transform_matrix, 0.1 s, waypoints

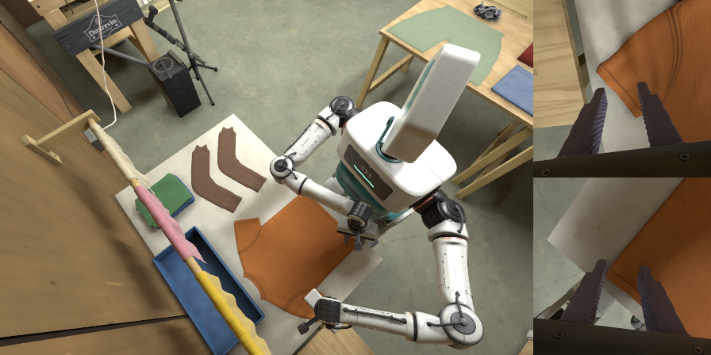R 238 149 58, -4 21 -98, 63 -76 -18, 40. L 501 261 62, 0 1 -100, 16 -99 -1, 39. Base. Camera 610 168 1152, -20 -37 -91, -84 54 -4
right matrix: 0.778 0.628 -0.035 0.238 0.620 -0.757 0.206 0.149 0.103 -0.182 -0.978 0.058; gripper: 0.040
left matrix: 0.988 0.156 -0.003 0.501 0.156 -0.988 0.005 0.261 -0.002 -0.006 -1.000 0.062; gripper: 0.039
base: 0.000 0.000 0.000

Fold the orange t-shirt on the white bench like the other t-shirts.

right matrix: 0.779 0.626 -0.034 0.240 0.618 -0.758 0.206 0.144 0.104 -0.182 -0.978 0.058
left matrix: 0.988 0.156 -0.002 0.505 0.156 -0.988 0.004 0.252 -0.001 -0.004 -1.000 0.062
base: 0.000 0.000 0.006
